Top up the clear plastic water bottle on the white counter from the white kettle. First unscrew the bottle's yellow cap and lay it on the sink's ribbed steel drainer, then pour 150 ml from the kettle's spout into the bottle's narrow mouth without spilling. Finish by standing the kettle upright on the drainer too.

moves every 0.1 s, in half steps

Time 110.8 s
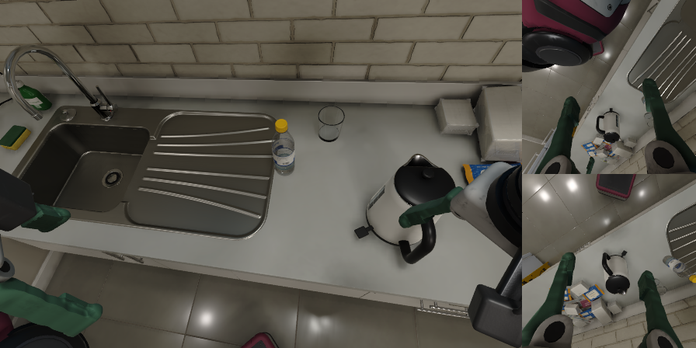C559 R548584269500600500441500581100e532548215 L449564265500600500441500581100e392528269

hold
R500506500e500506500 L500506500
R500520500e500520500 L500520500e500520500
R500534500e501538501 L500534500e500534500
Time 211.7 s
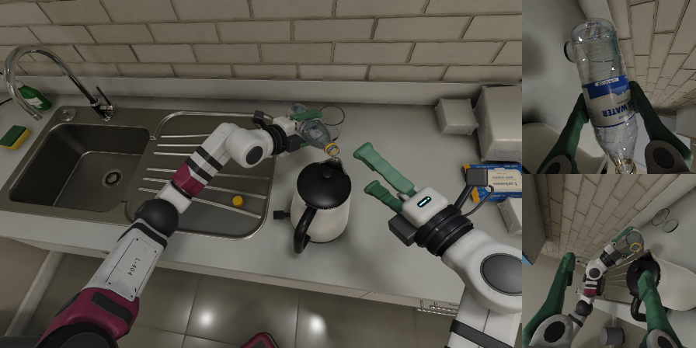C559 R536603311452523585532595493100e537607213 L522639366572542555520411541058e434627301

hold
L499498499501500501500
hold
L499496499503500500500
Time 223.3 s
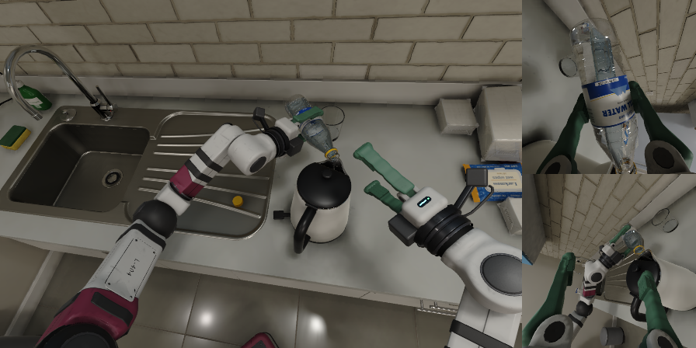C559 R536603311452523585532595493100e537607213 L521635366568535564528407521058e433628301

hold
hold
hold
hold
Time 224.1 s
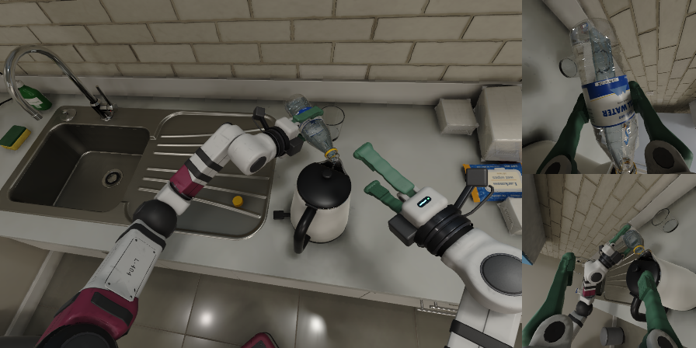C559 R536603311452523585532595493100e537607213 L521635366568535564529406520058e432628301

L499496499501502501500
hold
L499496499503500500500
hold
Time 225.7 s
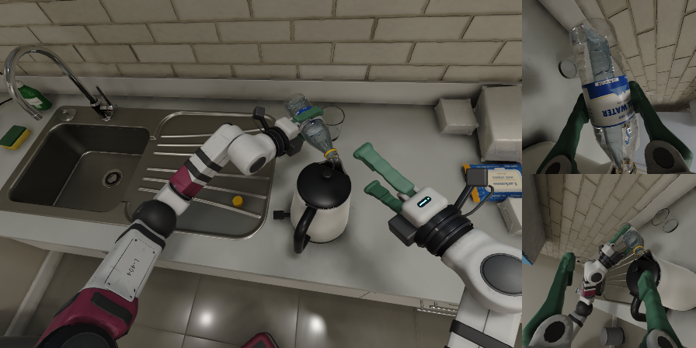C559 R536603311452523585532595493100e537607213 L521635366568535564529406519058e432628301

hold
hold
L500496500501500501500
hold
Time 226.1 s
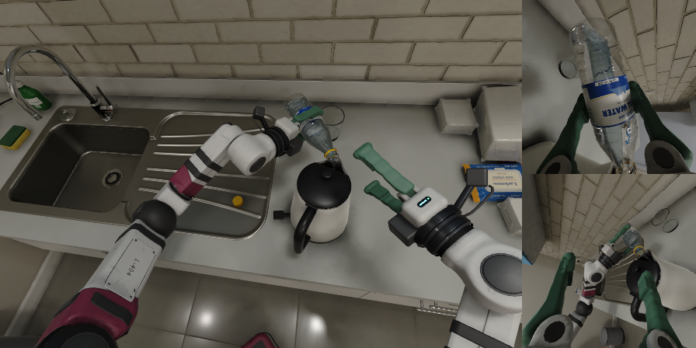C559 R536603311452523585532595493100e537607213 L521635366568535565530406519058e432627301

L500494497503500500500
L500496497
hold
hold
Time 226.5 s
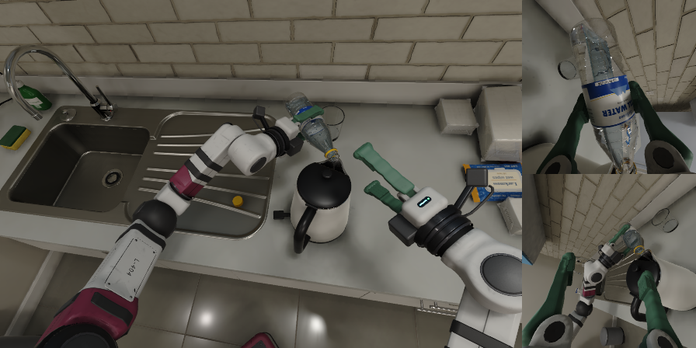C559 R536603311452523585532595493100e537607213 L521634366568534565530406518058e432628301

hold
hold
hold
hold
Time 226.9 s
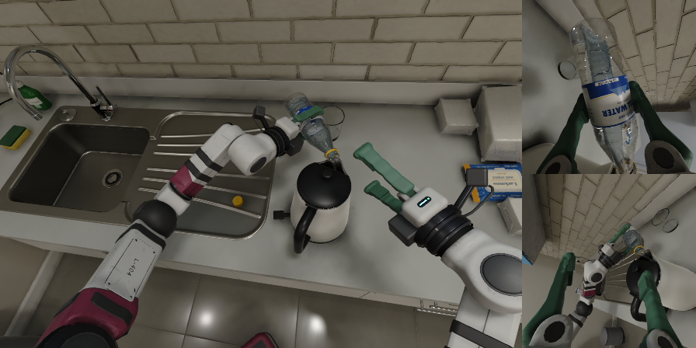C559 R536603311452523585532595493100e537607213 L521634366568534565530406518058e432628301

hold
hold
hold
hold
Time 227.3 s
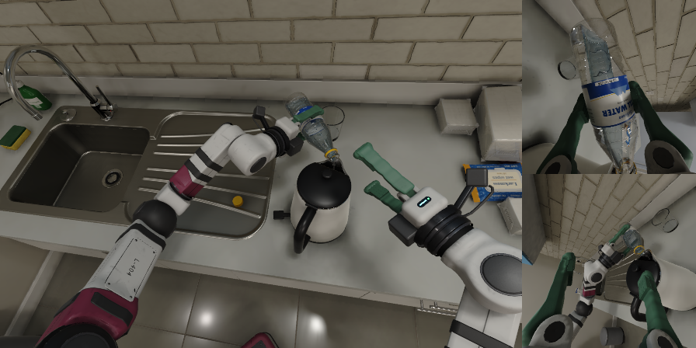C559 R536603311452523585532595493100e537607213 L521634366568534565530406518058e432628301

hold
hold
hold
hold
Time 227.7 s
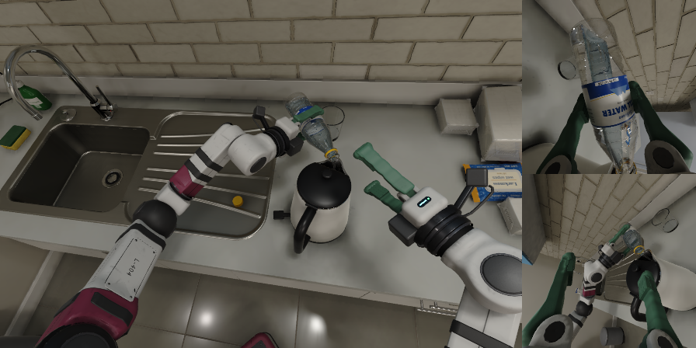C559 R536603311452523585532595493100e537607213 L521634366568534565530406518058e432628301

hold
hold
hold
hold
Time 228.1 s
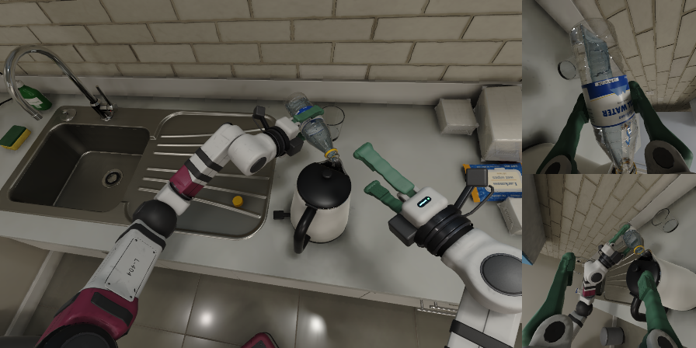C559 R536603311452523585532595493100e537607213 L521634366568534565530406518058e432628301

hold
hold
hold
hold
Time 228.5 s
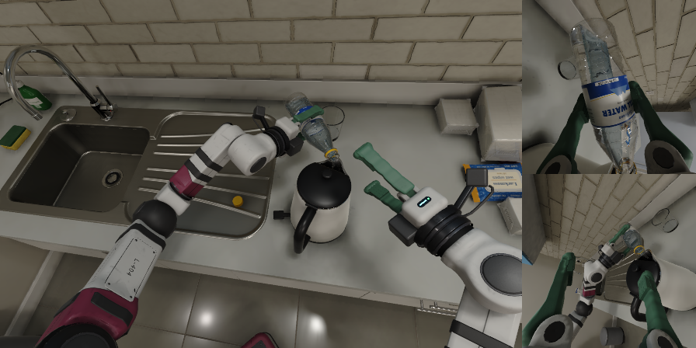C559 R536603311452523585532595493100e537607213 L521634366568534565530406518058e432628301

L500498497497500500500
L500502497496500499500
L499504499494500497500
L499506499492500497500
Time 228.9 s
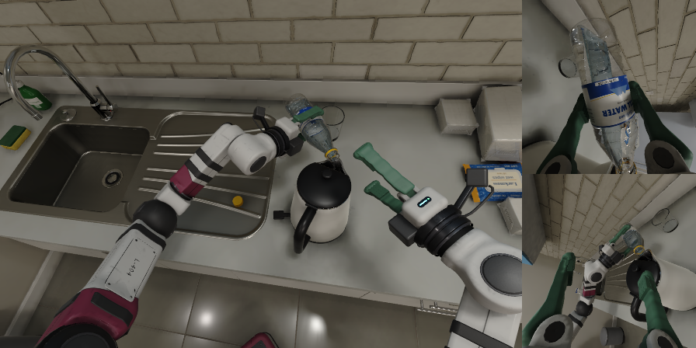C559 R536603311452523585532595493100e537607213 L521635366568535564529407521058e433628301

L499506499490500496500
L500506497490500496500
L500506497492500497500
L501504499494500497500
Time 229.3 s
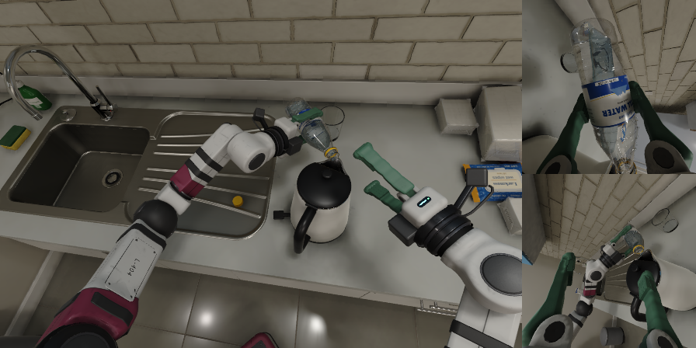C559 R536603311452523585532595493100e537607213 L521637366569538561526408528058e433628301

hold
hold
hold
hold
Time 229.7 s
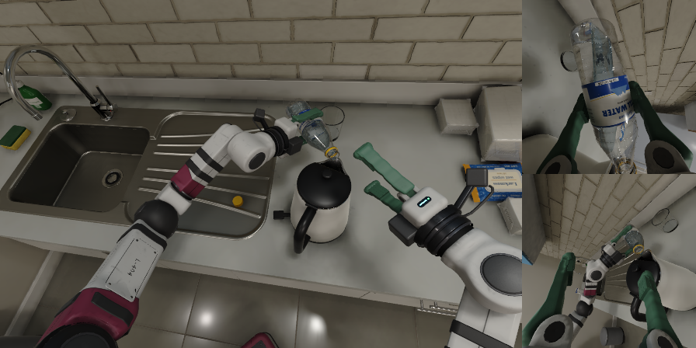C559 R536603311452523585532595493100e537607213 L522637366570538561525408529058e433628301

hold
hold
L499498499
hold
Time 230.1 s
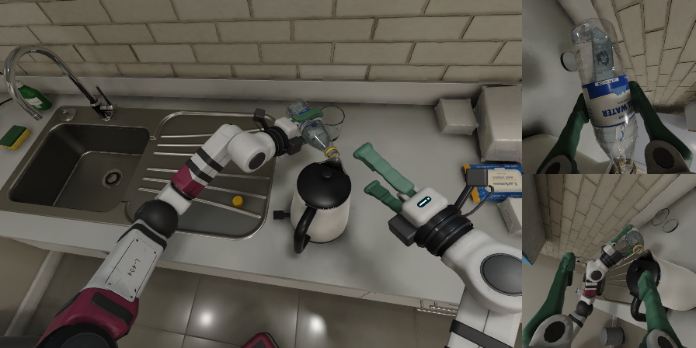C559 R536603311452523585532595493100e537607213 L521637366570538561525408529058e433628301

hold
hold
hold
hold
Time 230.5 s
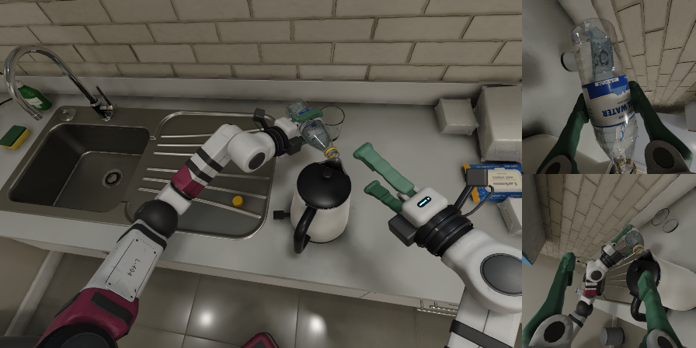C559 R536603311452523585532595493100e537607213 L521637366570538561525408529058e433628301

hold
hold
hold
hold
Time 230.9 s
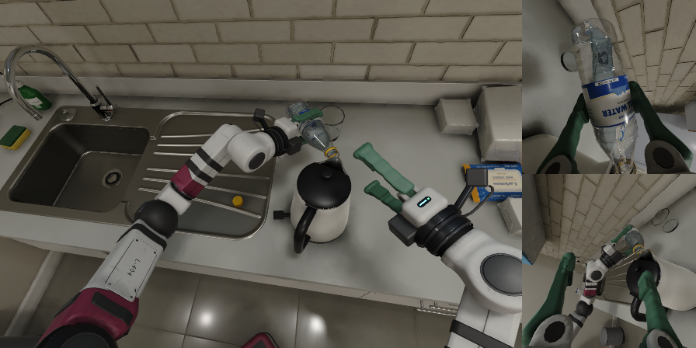C559 R536603311452523585532595493100e537607213 L521637366570538561525408529058e433628301

hold
hold
hold
hold
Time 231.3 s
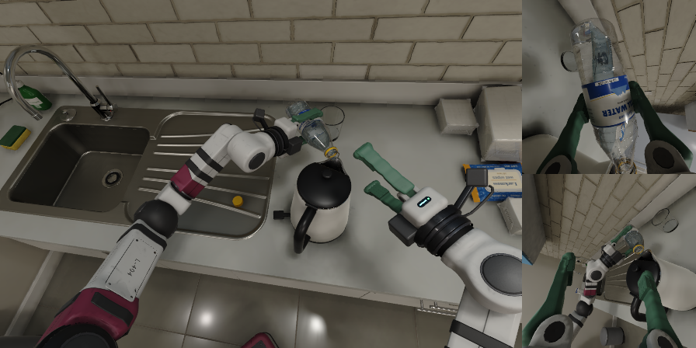C559 R536603311452523585532595493100e537607213 L521637366570538561525408529058e433628301

L500500497497500500500
L500500497496500499500
L499502496492500497500
L500504494487500496500
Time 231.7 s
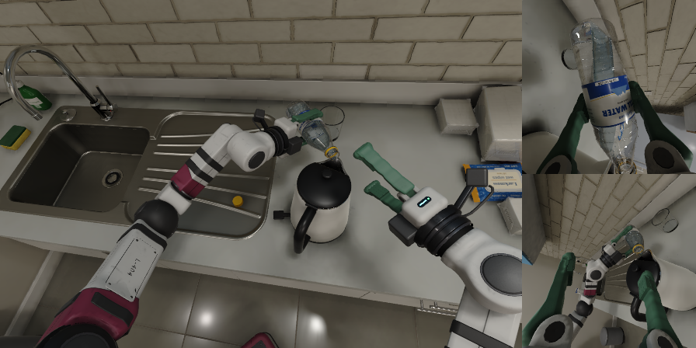C559 R536603311452523585532595493100e537607213 L521638366570540559524409533058e433628301

L501504496485500493500
L501504496482500493500
L500506494480500491500
L499506496479500490500
